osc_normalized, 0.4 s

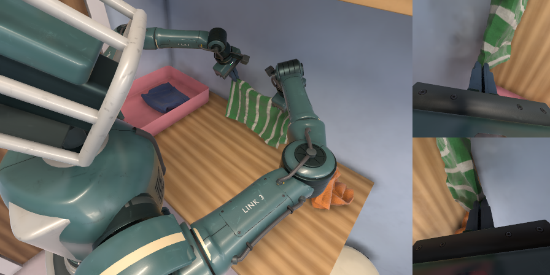R 655 42 997, 51 15 -85, 84 15 53, 2. L 609 292 994, 52 6 -85, -84 -16 -52, 2. Base. Camera 78 -320 1475, 38 58 -72, 85 -53 2

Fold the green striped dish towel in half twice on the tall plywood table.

[-0.174, -0.043, -0.140, 0.018, -0.071, -0.086, 1.00, -0.091, -0.025, -0.139, 0.001, -0.074, -0.089, 1.00, 0.000, 0.000, 0.000]
